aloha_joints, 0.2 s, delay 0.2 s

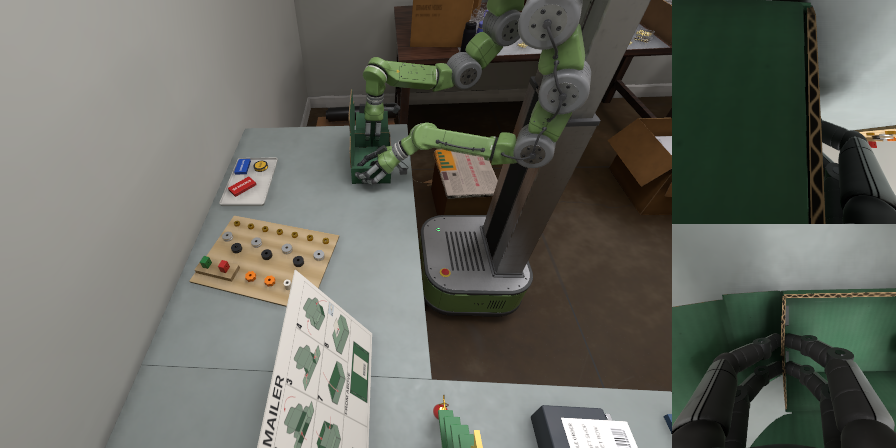R joints -14 -14 42 76 135 125 60, 461 -106 48, 7 0 -100, 0 100 -1, 0, tips 18 -9 146, 18 7 144, -18 7 144, -18 -7 145. L joints -23 -28 20 96 140 48 113, 498 103 35, 80 -1 -61, 0 100 -2, 5, tips 18 13 141, 18 -8 140, -18 -8 144, -18 11 142. Torso joints 724. Base. Camera 450 1085 852, 11 -67 -73, -99 -7 -8
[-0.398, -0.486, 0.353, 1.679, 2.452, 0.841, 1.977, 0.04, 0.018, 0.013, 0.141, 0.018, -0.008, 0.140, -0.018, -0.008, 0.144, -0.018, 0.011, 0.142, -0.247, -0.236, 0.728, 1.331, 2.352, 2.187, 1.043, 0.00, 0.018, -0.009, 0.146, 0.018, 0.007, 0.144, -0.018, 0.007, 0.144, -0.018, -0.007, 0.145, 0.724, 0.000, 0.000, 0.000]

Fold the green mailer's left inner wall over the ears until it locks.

[-0.409, -0.469, 0.292, 1.630, 2.358, 0.726, 2.132, 0.06, 0.018, 0.013, 0.142, 0.018, -0.012, 0.141, -0.018, 0.008, 0.135, -0.018, -0.001, 0.138, -0.245, -0.231, 0.723, 1.324, 2.355, 2.185, 1.043, 0.00, 0.018, 0.001, 0.142, 0.018, 0.003, 0.142, -0.018, 0.000, 0.141, -0.018, 0.001, 0.142, 0.722, 0.000, 0.000, 0.000]
